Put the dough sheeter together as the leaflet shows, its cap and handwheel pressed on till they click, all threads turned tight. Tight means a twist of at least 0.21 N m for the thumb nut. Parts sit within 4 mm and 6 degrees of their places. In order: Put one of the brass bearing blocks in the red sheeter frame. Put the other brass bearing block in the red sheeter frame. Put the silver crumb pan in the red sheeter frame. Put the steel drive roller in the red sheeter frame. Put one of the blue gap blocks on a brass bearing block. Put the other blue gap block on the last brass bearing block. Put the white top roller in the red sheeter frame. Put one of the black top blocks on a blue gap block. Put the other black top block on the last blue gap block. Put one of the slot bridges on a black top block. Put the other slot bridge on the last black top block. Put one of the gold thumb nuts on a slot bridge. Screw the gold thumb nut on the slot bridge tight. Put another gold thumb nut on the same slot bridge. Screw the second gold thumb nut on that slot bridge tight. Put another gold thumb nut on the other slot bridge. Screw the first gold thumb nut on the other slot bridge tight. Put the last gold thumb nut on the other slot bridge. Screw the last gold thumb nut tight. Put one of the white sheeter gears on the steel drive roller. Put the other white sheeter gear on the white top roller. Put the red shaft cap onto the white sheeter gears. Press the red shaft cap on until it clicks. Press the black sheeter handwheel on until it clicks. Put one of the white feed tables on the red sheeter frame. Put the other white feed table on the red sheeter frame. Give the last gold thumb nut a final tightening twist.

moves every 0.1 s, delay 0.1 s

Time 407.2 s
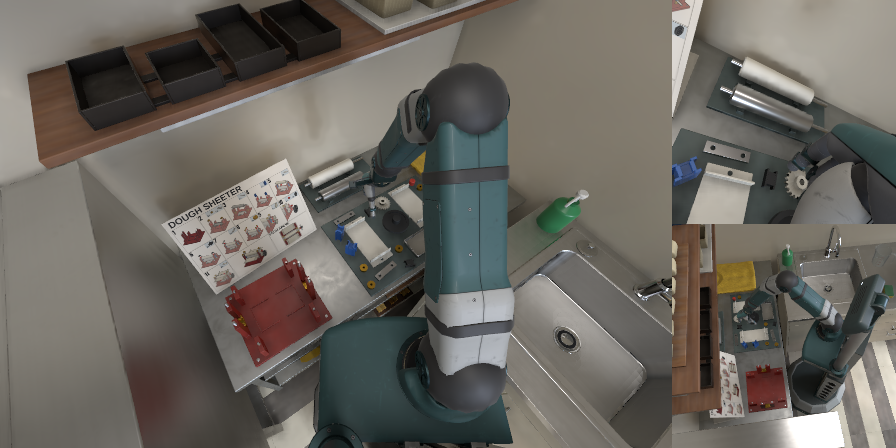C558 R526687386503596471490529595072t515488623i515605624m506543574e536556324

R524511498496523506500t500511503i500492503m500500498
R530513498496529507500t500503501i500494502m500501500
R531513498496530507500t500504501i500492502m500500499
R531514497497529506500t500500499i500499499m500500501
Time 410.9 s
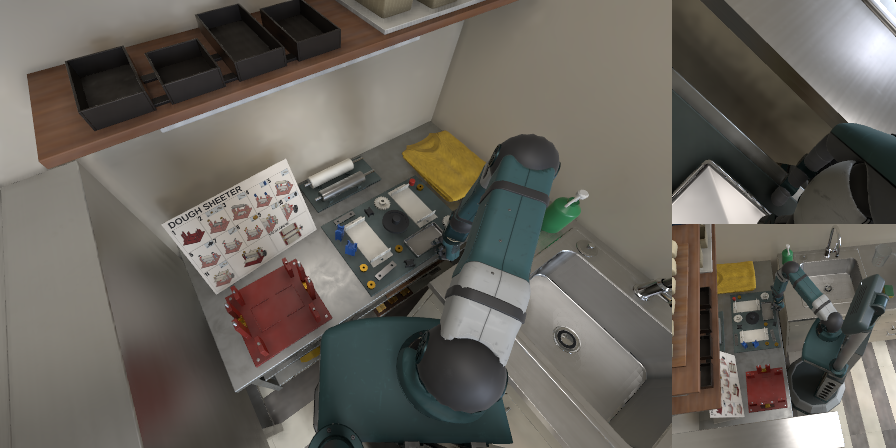C558 R589735372468580550543560432004t515533625i516561625m506543574e579592336

R500501501
Rt499505500i500496500
hold
Rt500505500i501496500
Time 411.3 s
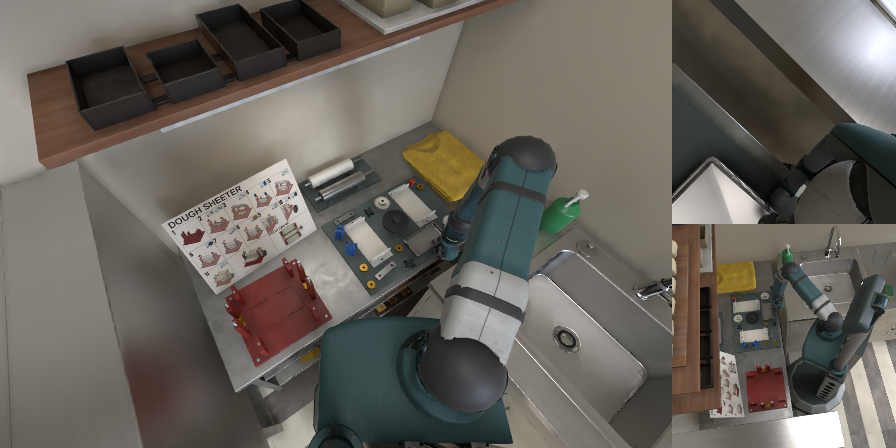C558 R589736372467580550543560432001t515535625i516558625m506543574e578593337

Rt500502500i500496500
Rt501504499i501497499
Rt501509497i501493497m500500498
Rt502513495i502489496m500500497
Rm500500497
Rt501512496i502489496m500500497
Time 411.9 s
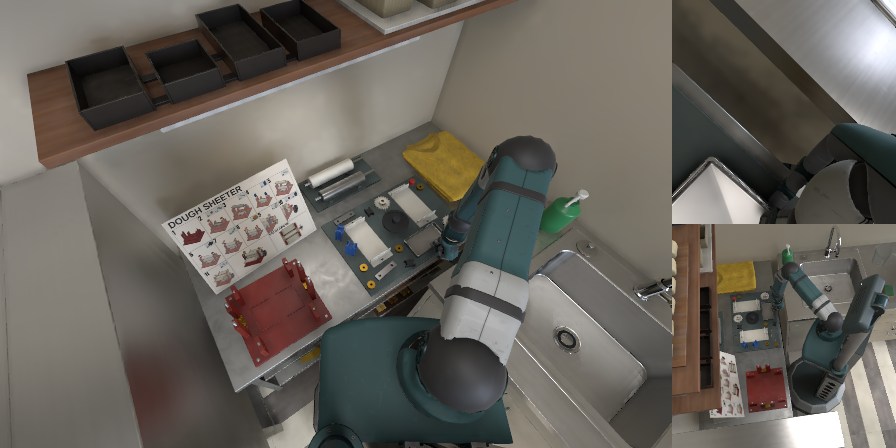C558 R589736372467580550543560432000t515538624i516555625m506544572e578593337

Rm500500497
Rm500500497
hold
Rm500500497
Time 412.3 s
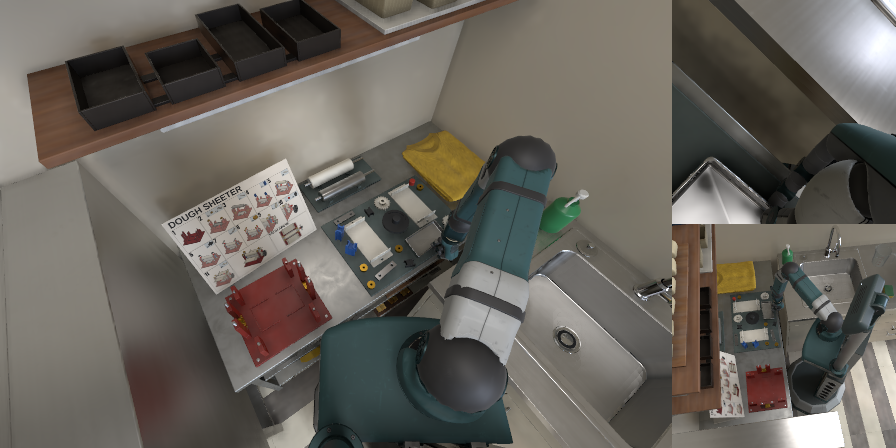C558 R589736372467580550543560432000t515540624i517555625m507544569e578593337

R500499500
R500492500m500500497
R500482500
R500465500m500501497
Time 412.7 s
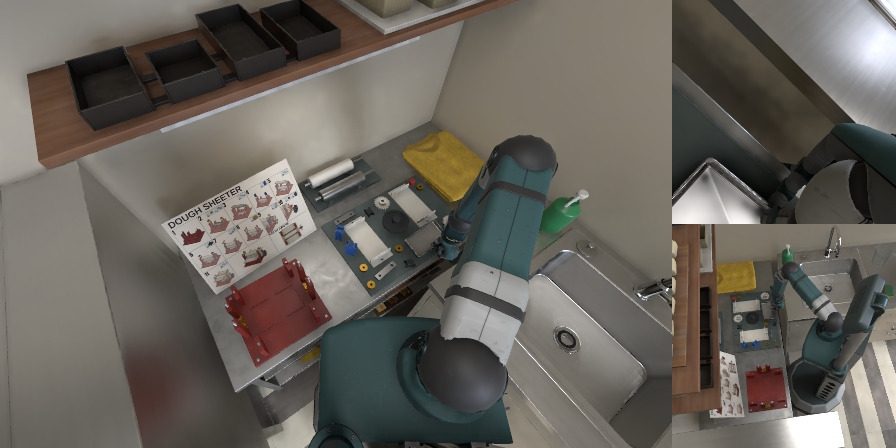C558 R589735372467580550543560432000t515540624i517555625m507544566e578592337

R500450500
R500444500
R500444500
R500444500
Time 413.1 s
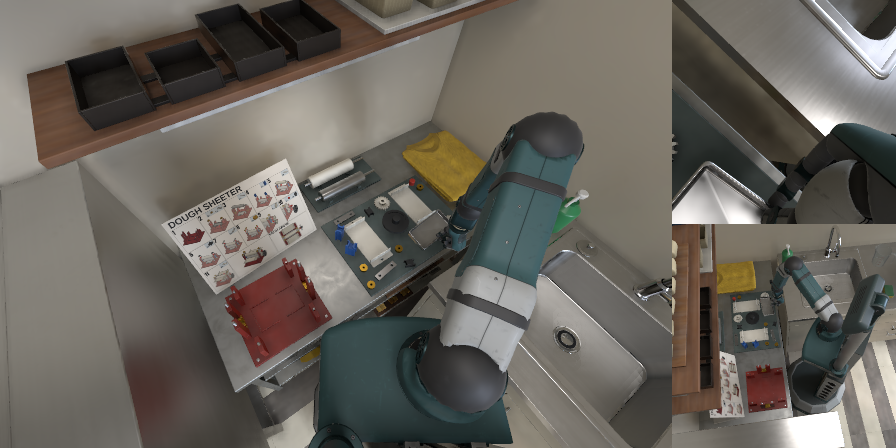C558 R589716372468580551543560433000t515540624i517555625m507545563e575576331

R498445501500498500500
R491447502500494500500
R482451504501490500500
R470459508502484499500
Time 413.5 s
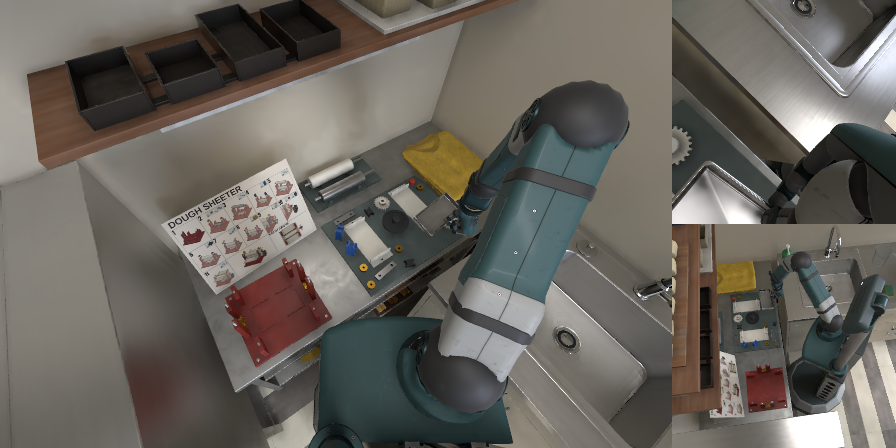C558 R587692373466580550545560434000t515540624i517555625m507545563e569558320

R459471510503478499500
R452485511503474498500
R449494512504472498500
R446498510504471498500
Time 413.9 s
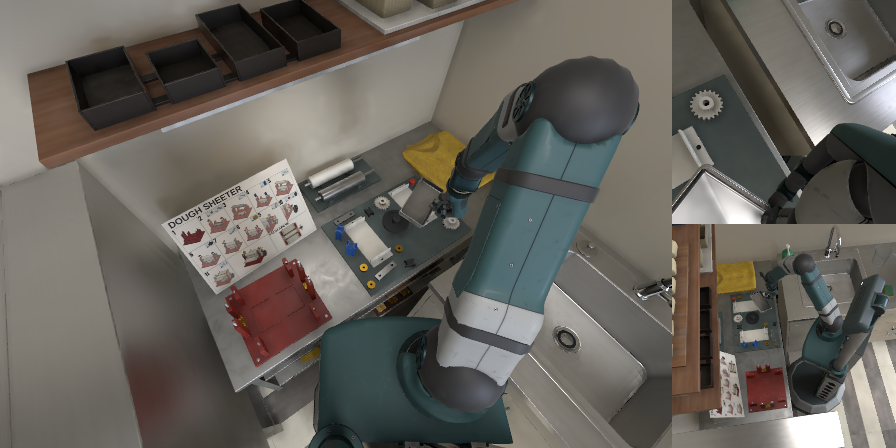C558 R571679376454579540564561454000t515540624i517555625m507545563e559549315

R445500508504471498500
R445500505505471498500
R445500502505471498500
R444500499505471498500
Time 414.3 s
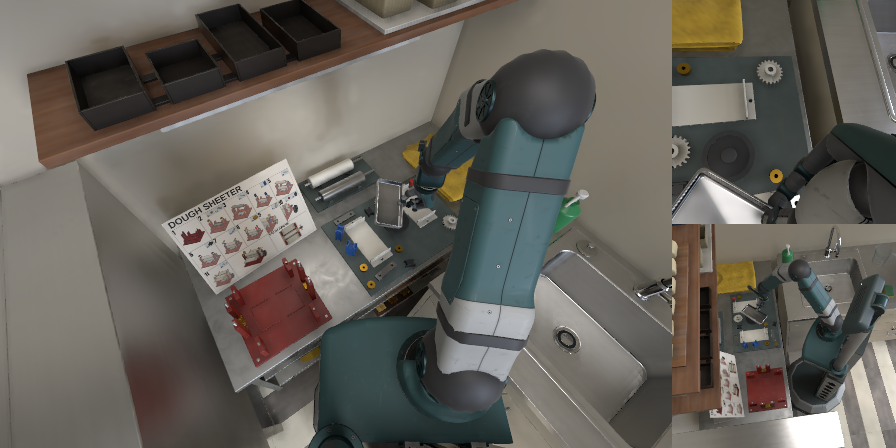C558 R547678379442579522579561489000t515540624i517555625m507545563e549548315

R443500497505471498500
R443499494505471498500
R444499491505471498500
R444499487505471498500
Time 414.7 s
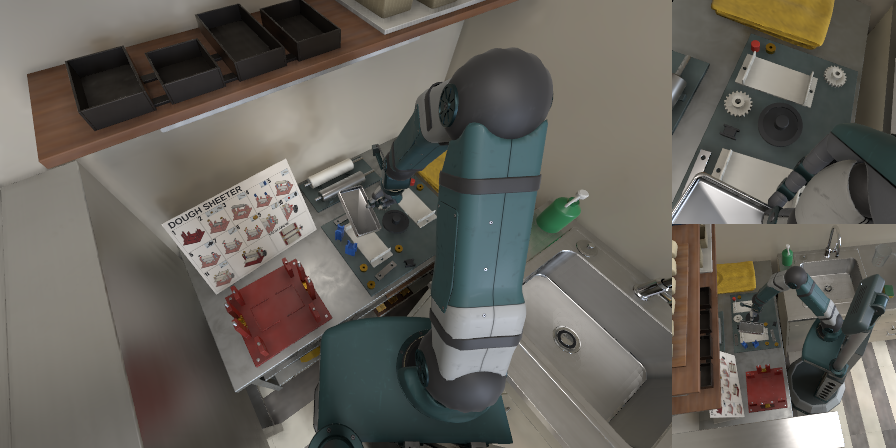C558 R523678377440580501577557528000t514540624i517555625m507545563e538547315

R444500484505471498500
R444500481506470498500t503510497
R445500479506470498500
R447499476506471498500
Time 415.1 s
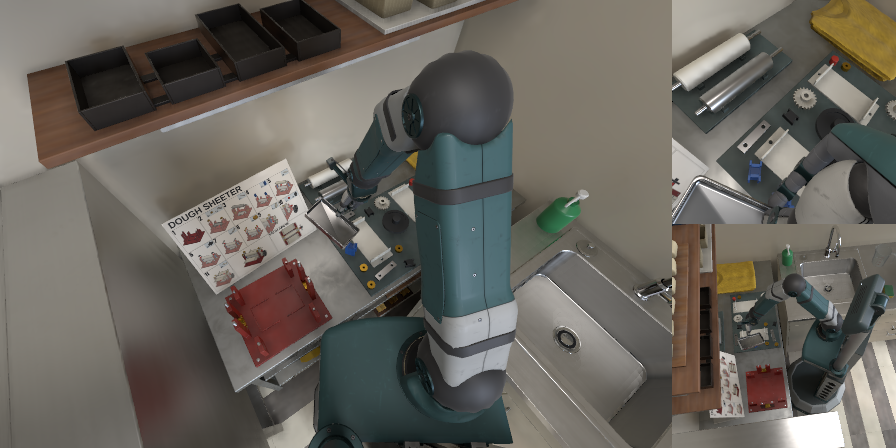C558 R500678369447583482558551563000t514540624i517555625m507545563e528547312

R448499473506471498500
R449499470506470498500
R450500467507470498500
R451500464507470498500
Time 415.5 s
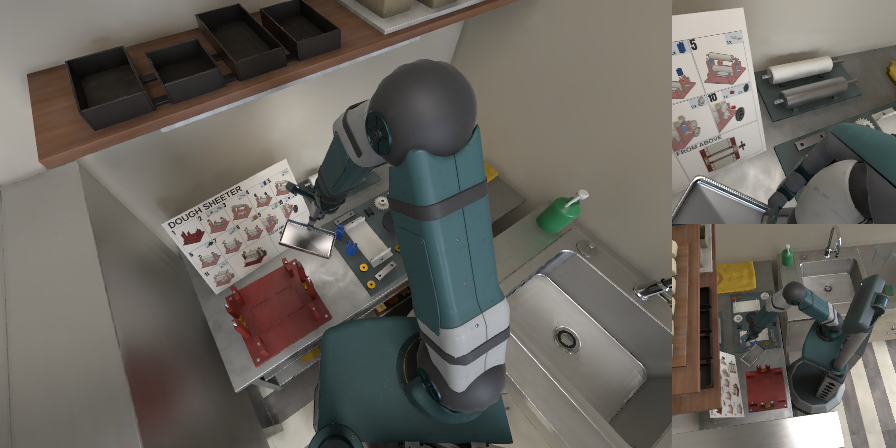C558 R480678358461587469526542587000t515540624i517554625m507545563e518546307

R453499461507471499500
R456501459507471499500
R458505458507471499500
R461516461507474499500
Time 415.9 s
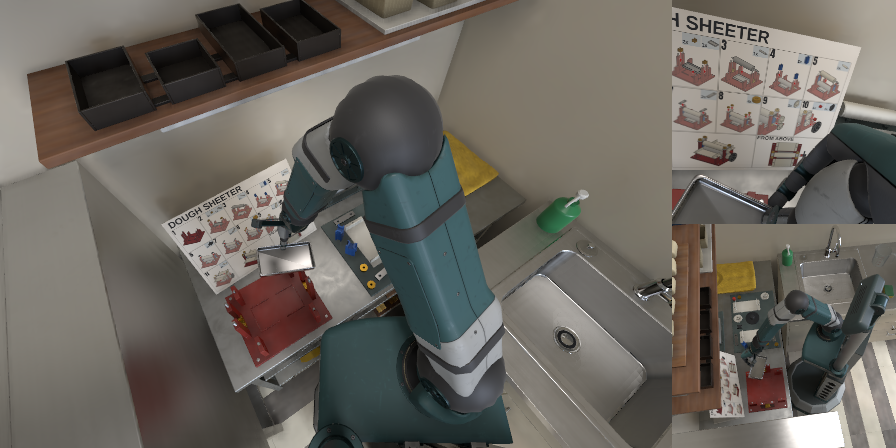C558 R461678342479591465486532594000t515540624i517554625m507545563e510546300

R466529465506477500500
R476542475504484500500
R486550485502492500500
R494554493501497500500
